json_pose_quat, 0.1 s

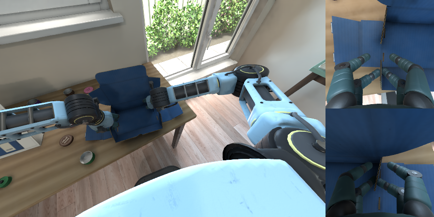R 492 -105 51, 58 0 -82, 0 -100 -1, 30, tips 19 -23 131, 19 23 131, -19 0 121, -19 -13 132. L 416 129 70, 26 0 -97, 0 -100 0, 40, tips 19 28 131, 19 -28 131, -19 -4 125, -19 11 131. Base. Head -20 55. Camera 119 -25 536, 53 -20 -82, -35 -94 0
{"right": {"position": [0.492, -0.105, 0.051], "rotation": [0.003, -0.953, 0.001, -0.304], "gripper": 0.030, "thumb": [0.019, -0.023, 0.131], "index": [0.019, 0.023, 0.131], "middle": [-0.019, 0.000, 0.121], "ring": [-0.019, -0.013, 0.132]}, "left": {"position": [0.416, 0.129, 0.070], "rotation": [0.001, 0.991, -0.002, 0.131], "gripper": 0.040, "thumb": [0.019, 0.028, 0.131], "index": [0.019, -0.028, 0.131], "middle": [-0.019, -0.004, 0.125], "ring": [-0.019, 0.011, 0.131]}, "base": [0.000, 0.000, 0.000], "head": [-0.355, 0.965]}

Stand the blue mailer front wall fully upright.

{"right": {"position": [0.494, -0.105, 0.047], "rotation": [-0.001, -0.953, 0.001, -0.302], "index": [0.019, 0.024, 0.131], "middle": [-0.019, -0.008, 0.117], "ring": [-0.019, 0.003, 0.125]}, "left": {"position": [0.437, 0.123, 0.061], "rotation": [0.003, 0.991, -0.015, 0.130], "middle": [-0.019, 0.008, 0.118], "ring": [-0.019, -0.003, 0.125]}}
